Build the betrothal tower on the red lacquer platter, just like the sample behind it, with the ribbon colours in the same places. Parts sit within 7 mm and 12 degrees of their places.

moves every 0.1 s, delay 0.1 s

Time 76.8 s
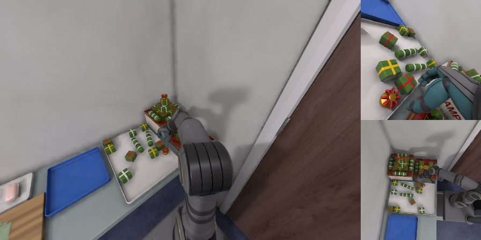C537 R470622363501600501418501557049t513508604i518570605m503569605e507550278

R440501469499482501500
R439501470499483501500
R438501473500483501500
R438501475500483501500
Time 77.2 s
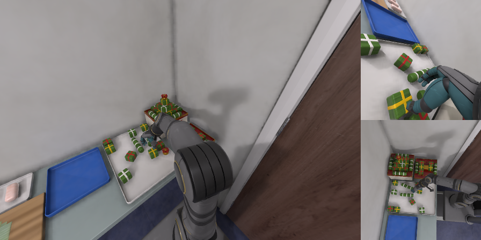C537 R453622354501600500409500541049t513508604i518570605m503569605e506550278

R442501479500484501500
R451501483499486501500
R465501489499490500500
R480500494
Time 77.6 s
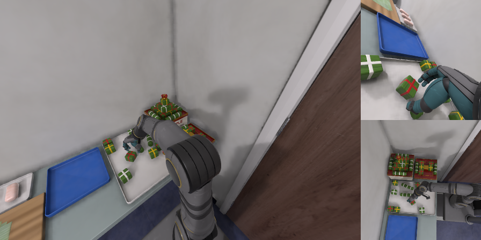C537 R433622347500600500403500523049t513508604i518570605m503569605e502551283

hold
hold
hold
hold
R500508501t500498500i500502500m501503500
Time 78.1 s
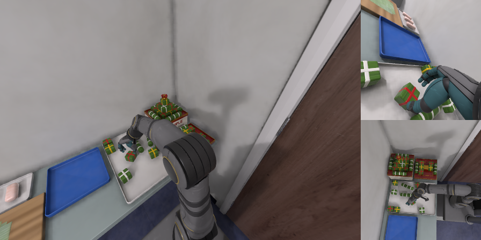C537 R431622347500600500402501522049t513508604i518570605m503569605e501551284

R500515501
R500520501
R501520501m500501500
R501514500
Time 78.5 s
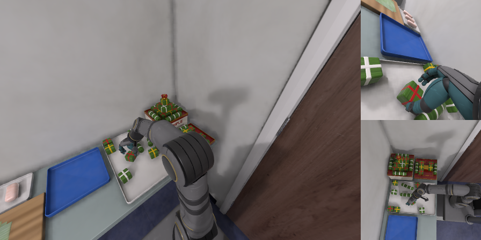C537 R431628347500600500402501522053t513506604i518572605m504572605e500551285

hold
hold
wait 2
Rt500505500i500495500m500494500
Rm500490500
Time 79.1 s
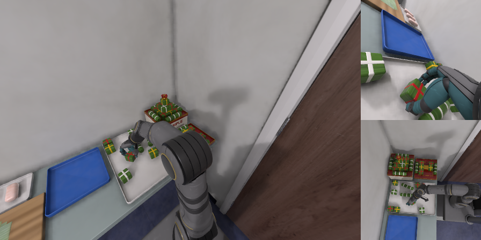C537 R431630346500600500402500522053t513506604i518572605m504572605e500552286

R500500501t500505500i500495500m500495500
Rt500505500i500495500m500495500
Rt500501500i500499500m500499500
Rt500506499i500497499m500497499
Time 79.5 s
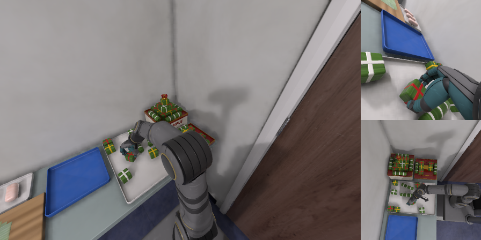C537 R431630347500600500402500522042t513511605i518566605m504565605e500552286

Rt501512499i500493499m500496499
Rt501516498i500490499m500494499
R500492500
R500479500t501517497i499489498m500492498
R504462501500501500500i499489498m500492498
R510447503500504500500m500492498
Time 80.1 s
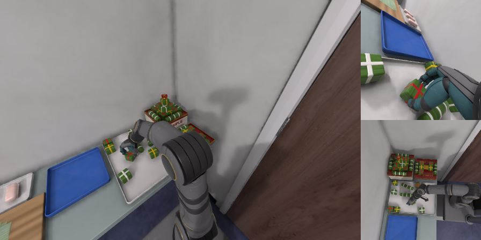C537 R431626346500600500402500522037t513514604i518563605m504563605e501551284

R525449506500509500500
R542462510500515500500
R558480514500520500500
R566494516500522500500
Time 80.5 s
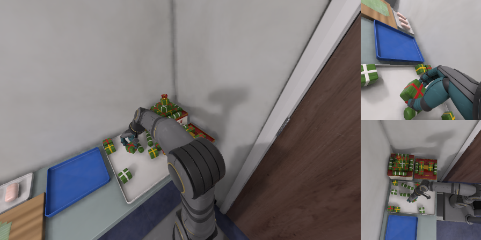C537 R440611349500600500405500533037t513514605i517563605m503563605e506550276

R569503517500521500500e511500474
R570506517500520500500
R570508516500518500500
R570507516500517499500
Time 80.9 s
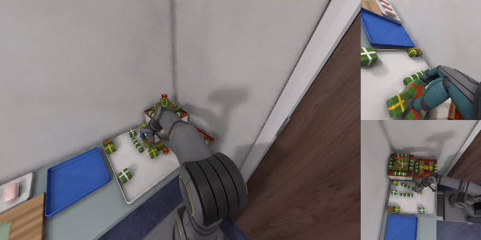C537 R463612354499600500416499554037t513514605i517563605m503563605e509550268

R570507516499516499500t500517497i500490498
R570507517499514499500
R570508517500513500500
R570508517500511500500
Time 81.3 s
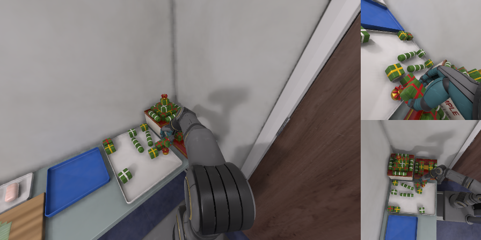C537 R483614358500600500426500567037t513513605i517563605m503563605e510550267

R565507515500510499500
R555505513500508499500
R540504509500506499500
R522502506
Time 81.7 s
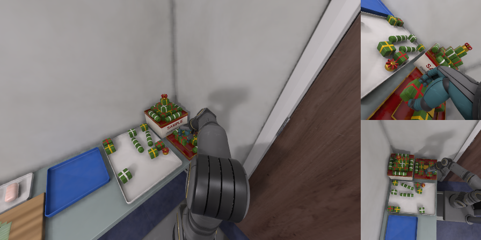C537 R507616364499600500435500576037t513513605i518563605m503563605e511550272

R509501503
hold
hold
Rt500516497
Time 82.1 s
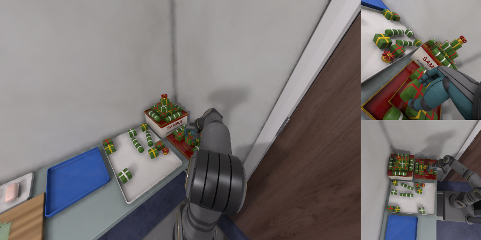C537 R511617364500600500436500577037t513513605i518563605m503563605e511550273

R500501500
R499509500500499499500
R499517500
R500523501
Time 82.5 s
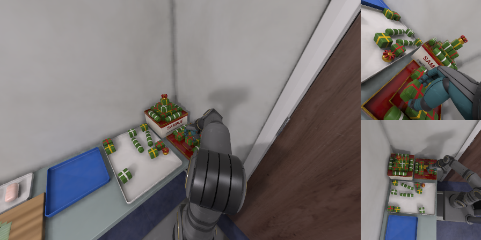C537 R510618364500600500436500577037t512513605i518563605m503563605e511550273

R501525501
R501522501
R500517501
R500510501
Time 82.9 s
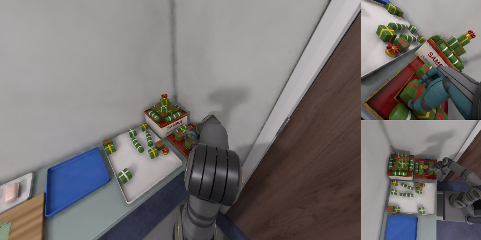C537 R511626364501600500436500576037t512513605i518563605m503563605e511550276

hold
hold
hold
R500500500500499500500t500512498i500493499m500495499
Rt500504500i500498500m500498500
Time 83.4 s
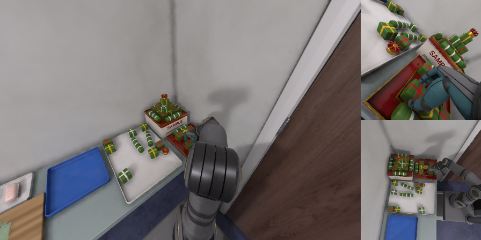C537 R511628365501600500435500576037t512513605i518563605m503563605e511550277

Rt500499500i500501500m500501500
Rt500499500i500501500m500501500
Rt500499500i500502500m500502500
Rt500498500i500502500m500502500
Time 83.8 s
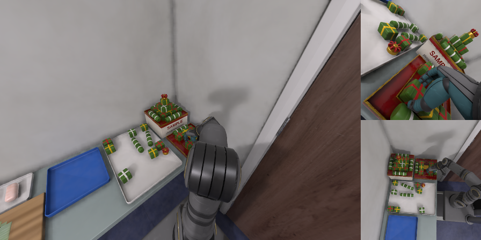C537 R511628365501600500435500576041t512511605i518565605m503565606e511550277

Rt500496500i500505500m500506500
hold
Rt501496500
Rm500501500
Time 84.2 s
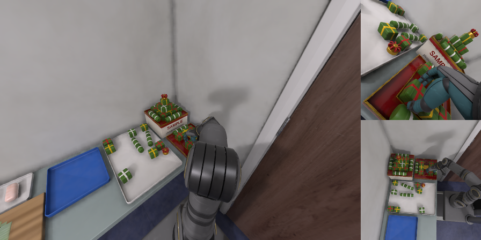C537 R511628365501600500435500576048t512509605i518569605m503570606e511550277

R499498501
R498487501
R493476501500501500500
R476473501500502500500t500500499
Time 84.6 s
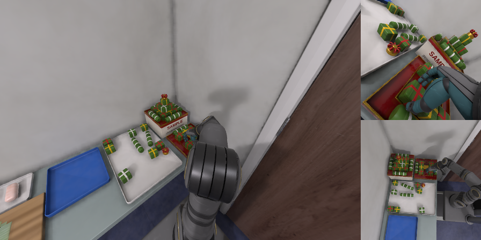C537 R510624365501600500435500576051t513506605i518570605m503570606e511550276

R456480500500503500500t500502500
R440491497500504500500
R433499493500504500500
R431503488500505501500
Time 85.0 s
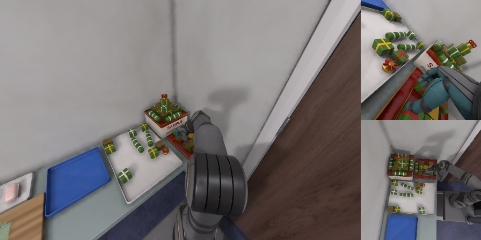C537 R496620364501600500438501578049t513508605i518570605m503570606e510550272

R432505484500505501500
R433505479500505501500
R436505475500504501500
R445505475500504501500
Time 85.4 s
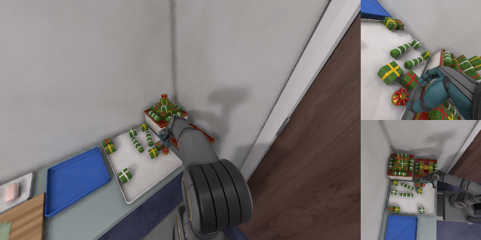C537 R471621358501600500443501582049t513508605i518570605m503570606e509550267

R456504479
R473503486500502501500
hold
R496500498
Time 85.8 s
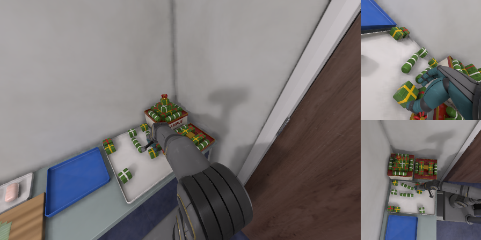C537 R460623352500600500445500583049t513508605i518570605m503570606e508550265

hold
hold
hold
R500507501t500498500i500502500m500502500
R500515501
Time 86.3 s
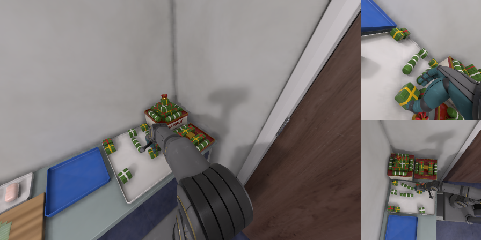C537 R460623352500600500445500583049t513508605i518570605m503570606e508550265

R500521501i500502500
R500521501
R500514501
hold
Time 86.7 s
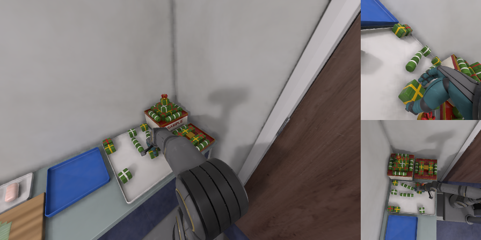C537 R460629352500600500445500583052t513507605i518572605m503572606e508550268

hold
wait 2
Rt500505500i500495500m500495500
Rt500510500
Rt500504500i500495500m500495500
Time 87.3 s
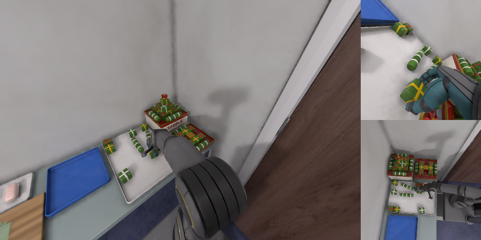C537 R460630352500600500445500583049t513509605i518570605m503570606e508550268

Rt500504500i500495500m500495500
Rt500500499i500499500m500499500
Rt500507499i500497499m500498499
Rt501514498i500494499m500497499
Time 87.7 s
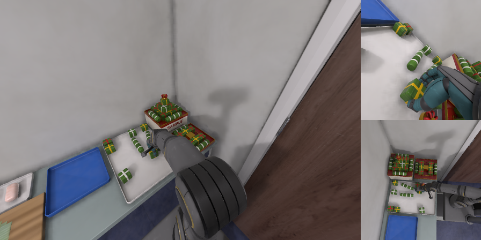C537 R460630352500600500445500583042t513512604i518566605m503566606e508550268

Rt501517497i500490499m500495499
R500492500
R500478501t501516497i499488498m500493498
R500460501
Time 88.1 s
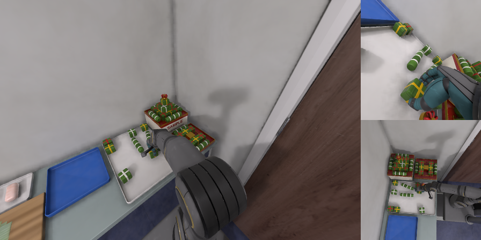C537 R460629352500600500445500583037t513516604i518565605m503566605e508550267

R501443502500501500500e500502481
R507435508500503500500m501494499e498502484
R516435517500506499500
R527444529500510500500
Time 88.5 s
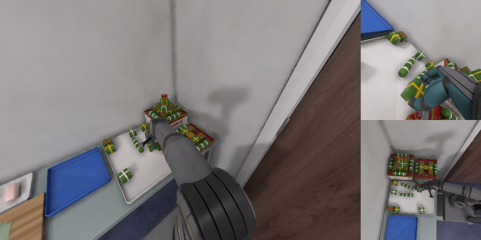C537 R460614353500600500446500584037t513515604i517565605m503565605e508550262

R538457540500515500500
R546472546500519500500
R550483548500522500500
R550492544500524500500
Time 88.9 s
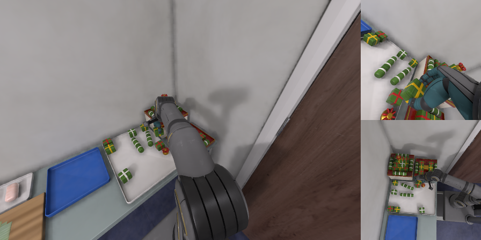C537 R471598364500600500458500591037t513515604i517564605m504565605e507550266

R548498539500525500500
R545504533500526499500
R542508528500526499500
R538511523501526499500
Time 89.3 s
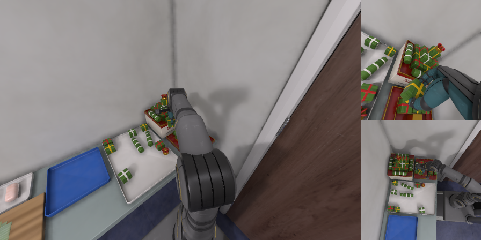C537 R487596377500600499485501599037t513515604i517564605m504565605e507550274

R536514519501526500500
R534516516501526500500
R533519513500526500500
R531520511500526499500
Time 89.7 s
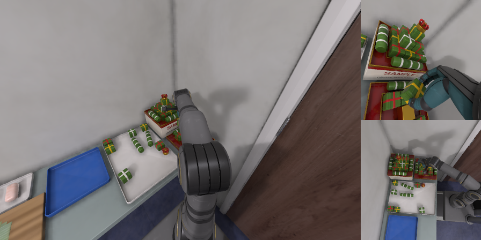C537 R501601384499600500519500598037t513515604i517564605m504565605e507550281

R530521510500526499500
R530520510501526499500
R530520510501526500500
R531520510500526500500
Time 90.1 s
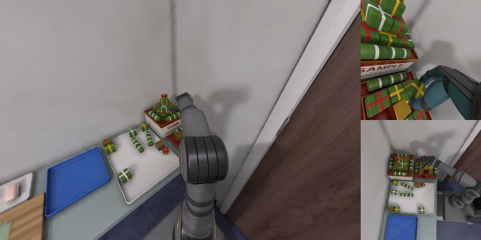C537 R511608387500600500547500588037t513515604i517564605m504565605e508551286

R531521510500525500500
R528519509500524499500
R524516507500520499500
R517511505500515499500
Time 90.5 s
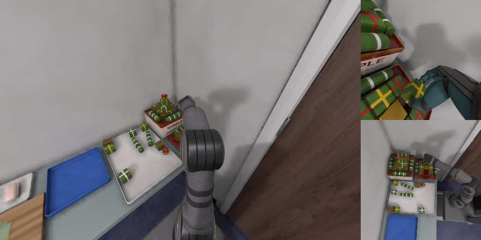C537 R520614390499600500567500574037t513515604i517564605m504565605e508553292

R510506503
hold
hold
hold
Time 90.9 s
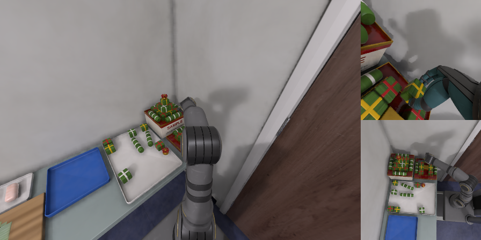C537 R525617391500600500577500564037t513515604i517564605m504565605e508554296

R499508500
R499516500
R499522500
R499523500
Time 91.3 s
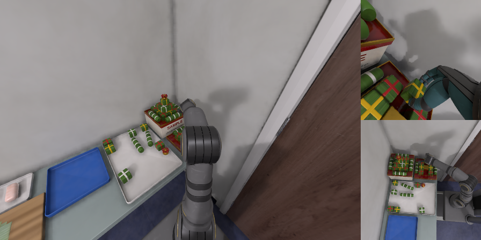C537 R525621391500600500577500564037t513515604i517564605m504565605e508554296

R499520500
R500515500
R500509500
hold
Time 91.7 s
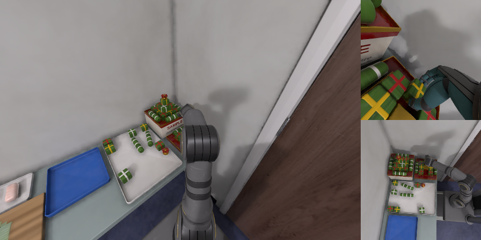C537 R524626391500600500577500564037t513515604i517564605m504565605e508555298

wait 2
Rt500512498i501492499m499496499
Rt500504500i500497500m500499500
Rt500499500i500501500m500501500
Rt500499500i499501500m501501500
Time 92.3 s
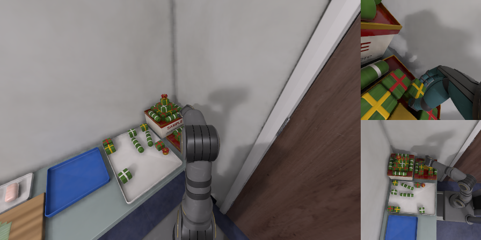C537 R524627391500600500577500564040t513513605i518566605m503566605e508555298

Rt500499500i500502500m500502500
Rt500498500i500502500m500502500
Rt500498500i500503500m500503500
Rt500498500
Ri500501500m500501500
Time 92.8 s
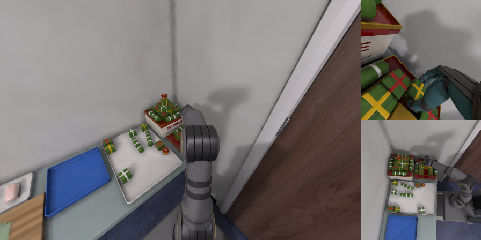C537 R524627391500600500577500564045t513511605i517568605m504569605e508555298

R500500500
R500500500499500501500
R500500501496500504500
R501499502493500508500
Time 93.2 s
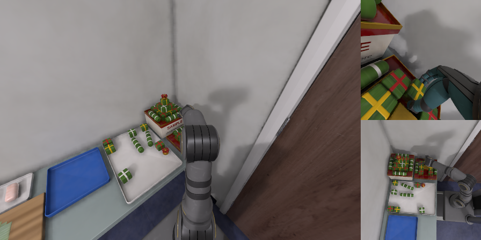C537 R524627391500600500577500564046t513510605i517569605m504569605e508555298

R502499502490500512500
R502498502488500515500
R500499500487500516500
R498499499488500515500
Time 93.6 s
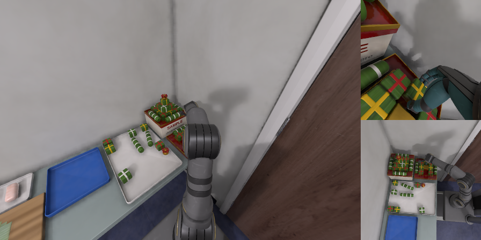C537 R525627391487598488575518563046t513510605i517569605m504569605e511557303

R493499495492500511500
R490499492
R491499492498500502500t500499500
hold
